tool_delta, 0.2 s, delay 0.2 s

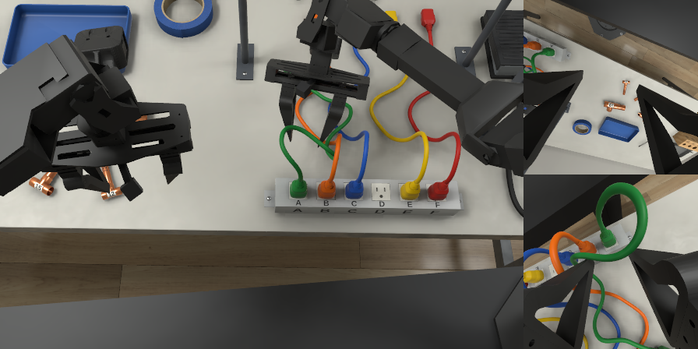R 70 726 360, -14 75 -65, -97 2 23, 42. L -141 553 221, 2 100 -3, -99 2 -15, 66. Camera 840, 0 93 38, 100 0 0

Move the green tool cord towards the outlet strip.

R487502477499486499500 L500500500500500500500
